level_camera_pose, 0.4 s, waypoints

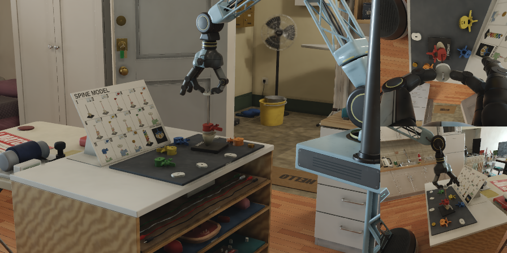R 70 392 2182, -3 100 5, -89 -5 45, 27, tips 0 -27 158, 30 95 177, 0 23 161, -30 95 176. Base. Camera 638, 0 24 97, 100 0 0
R517598796497600505411495545027t500500500i500500500m500500500r500500500 B500500500

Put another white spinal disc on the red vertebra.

R517608796511596525411499545013t500504498m500492497
